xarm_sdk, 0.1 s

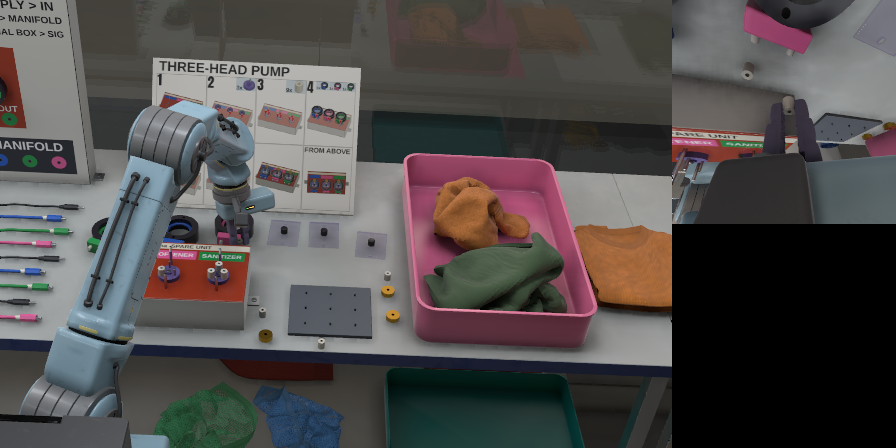R 576 -182 60, -18 -10 -98, 48 -87 0, 11. Camera -809 -322 1177, 79 -3 -61, 1 -100 5
arm.set_servo_cartesian([576.1, -181.8, 60.1, 180.0, 12.1, 29.0])
arm.set_gripper_position(130)

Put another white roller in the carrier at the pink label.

arm.set_servo_cartesian([547.0, -151.0, 127.1, 180.0, 12.1, 21.0])
arm.set_gripper_position(0)
